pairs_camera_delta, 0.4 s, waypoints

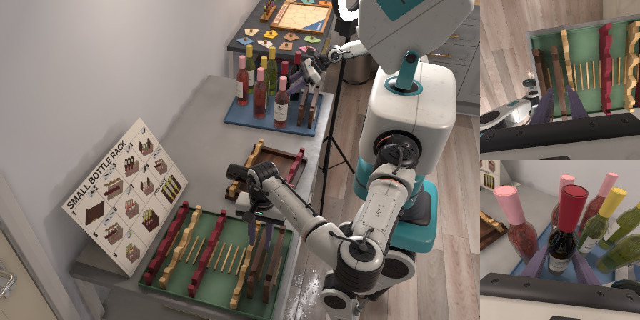R 184 -292 1732, -76 52 40, -6 -66 75, 57. L 56 231 1140, 0 75 67, -96 -19 22, 33. Base. Camera 1060, -1 -75 -67

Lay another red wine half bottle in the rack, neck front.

R: position x=-10 y=-113 z=-119 rotation rx=+3.8 ry=-2.2 rz=-1.7 grip=-10 | L: position x=+0 y=+0 z=+0 | base forward=+0 left=+0 turn_left=+0.0
